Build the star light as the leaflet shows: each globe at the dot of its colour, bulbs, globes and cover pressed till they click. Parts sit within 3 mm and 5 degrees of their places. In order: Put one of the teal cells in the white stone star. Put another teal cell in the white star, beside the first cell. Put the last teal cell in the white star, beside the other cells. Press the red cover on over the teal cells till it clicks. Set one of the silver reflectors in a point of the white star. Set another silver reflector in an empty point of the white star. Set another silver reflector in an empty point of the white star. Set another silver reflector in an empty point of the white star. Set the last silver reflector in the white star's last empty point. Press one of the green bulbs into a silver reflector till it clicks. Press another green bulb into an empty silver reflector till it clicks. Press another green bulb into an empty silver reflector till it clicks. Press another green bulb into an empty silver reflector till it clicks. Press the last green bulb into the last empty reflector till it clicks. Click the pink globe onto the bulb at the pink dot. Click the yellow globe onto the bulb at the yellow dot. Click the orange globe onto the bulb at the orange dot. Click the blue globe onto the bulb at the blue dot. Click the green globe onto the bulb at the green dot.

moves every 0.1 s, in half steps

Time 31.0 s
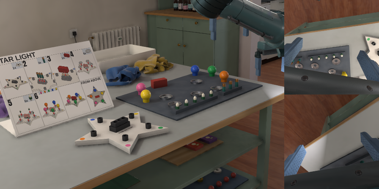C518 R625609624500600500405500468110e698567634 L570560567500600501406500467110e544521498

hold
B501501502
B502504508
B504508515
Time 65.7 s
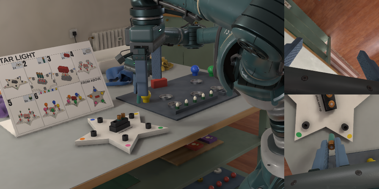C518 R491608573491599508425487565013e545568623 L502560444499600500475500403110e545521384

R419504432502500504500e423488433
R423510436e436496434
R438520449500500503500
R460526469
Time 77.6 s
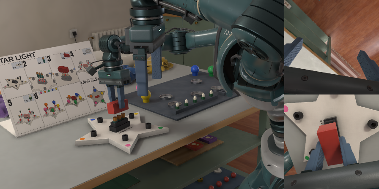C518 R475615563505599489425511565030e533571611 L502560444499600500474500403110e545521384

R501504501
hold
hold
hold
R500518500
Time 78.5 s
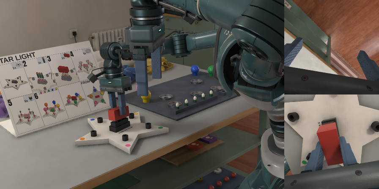C518 R475622563505599489425511565030e534574611 L502560444499600500474500403110e545521384

R499506499
R500504497
R500502494
R501500493
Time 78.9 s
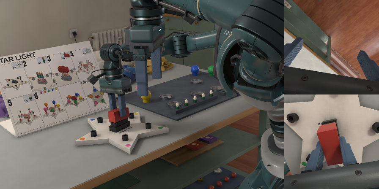C518 R475623563505599489425511565030e534574611 L502560444499600500474500403110e545521384

R501502496
R501504499504500501500
R501506499510500504500
R501508499512500505500
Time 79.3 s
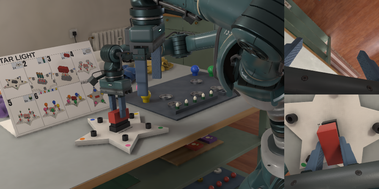C518 R475623562504600493425508565030e533574610 L502560444499600500474500403110e545521384

R500510500513500506500
R500512500510500504500
R500512500506500503500
R500518500
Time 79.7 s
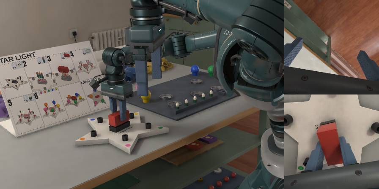C518 R475626562501600500425500566030e533574609 L502560444499600500474500403110e545521384

R501522501
R501528501
R501530501
R501522501
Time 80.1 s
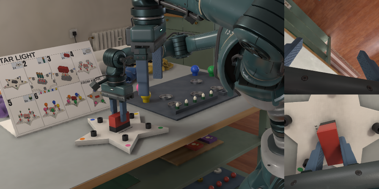C518 R475626562500600500425500566030e533574609 L503560444499600501474500403110e545521384

R501512501
R501502501
R500496500
R500494500
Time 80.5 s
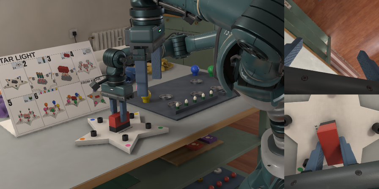C518 R475626562500600500425500566030e533574610 L502560444499600500474500403110e545521384

hold
hold
R500494500500500500540
hold
hold
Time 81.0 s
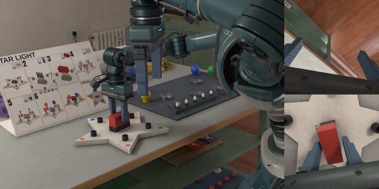C518 R475625562500600500425499566046e533574610 L502560444499600500474500403110e545521384

hold
hold
hold
hold
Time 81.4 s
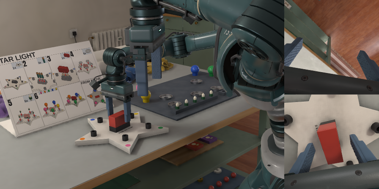C518 R475625562500600500425500566070e533574610 L502560444499600500474500403110e545521384

hold
R501490501
R503470503
R509458517
R526460540500502500500
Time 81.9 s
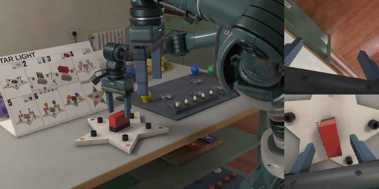C518 R476620564500600500424500566070e533572611 L502560444499600500474500403110e545521384

R540472566500504500500
R553486585
R560496595500504497500
R562500596
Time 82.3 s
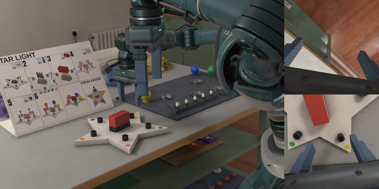C518 R486616580500600500426500568070e546570624 L502560444499600501474500403110e545521384

R560500595500504500500
R562502596500504500500
R560500597
R560500597501502499500
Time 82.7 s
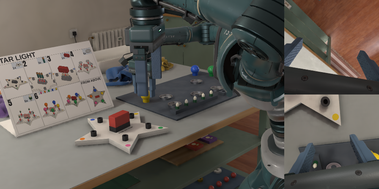C518 R499616601500600500428500569070e566567635 L502560444499600501474500403110e545521384

R560500595500504500500
R560500595500504500500
R562502596500504500500
R559500596500504500500
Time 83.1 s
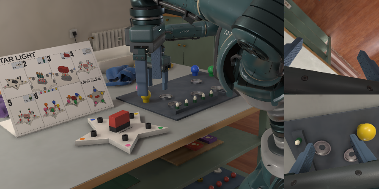C518 R512617621500600500430500571070e585563639 L502560444499600501474500403110e545521384

R559500596501504499500
R559500596501504499500
R562500596500504500500
R562500596500504500500
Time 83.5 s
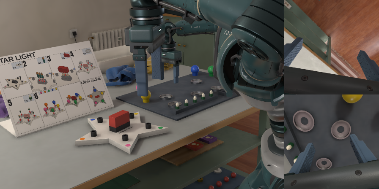C518 R525616641500600500432500573070e600558639 L502560444499600501474500403110e545521384

R560500597
R559502596500504500500
R559500596500504500500
R562500596501504499500
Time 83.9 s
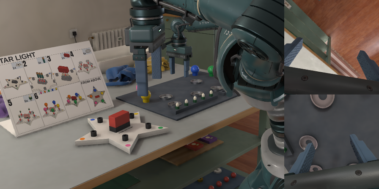C518 R538617662500600500434500575070e609554638 L502560444499600500474500403110e545521384

R562500596501504499500
R562500596500504500500
R559502593
R556506591500504500500
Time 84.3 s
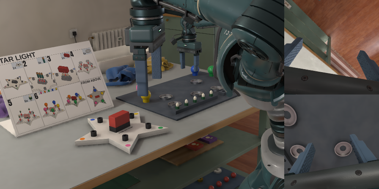C518 R551617682500600499436500576070e610553637 L502560444499600500474500403110e545521384

R546512577
R534520555503502500500
R520522532
R508516512
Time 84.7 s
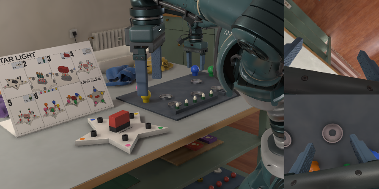C518 R559620694500600500437500578070e607555638 L502560444499600500474500403110e545521384

R502508504
R500504500
hold
hold
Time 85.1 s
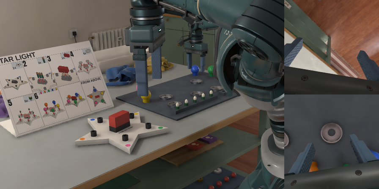C518 R559621695500600500437500577070e607555638 L502560444499600500474500403110e545521384

hold
R500516500
R500534500
R500552500
